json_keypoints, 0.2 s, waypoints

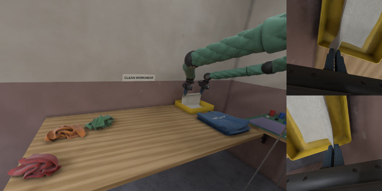R 993 -330 175, 23 0 -97, 97 0 23, 4. L 994 -79 174, 22 0 -97, -97 0 -22, 4. Base. Camera -75 928 531, 87 -40 -28, -40 -91 7
{"right": {"points": [966.3, -330.5, 291.8, 981.6, -330.4, 172.2, 1005.1, -330.3, 177.6]}, "left": {"points": [966.7, -79.3, 291.1, 981.8, -79.5, 171.4, 1005.5, -79.4, 176.9]}, "base": [0.0, 0.0, 0.000]}

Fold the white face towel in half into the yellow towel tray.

{"right": {"points": [977.6, -330.1, 273.9, 995.8, -330.2, 154.8, 1017.7, -330.1, 160.3]}, "left": {"points": [978.4, -78.9, 274.1, 996.4, -79.5, 154.9, 1018.5, -79.4, 160.5]}}
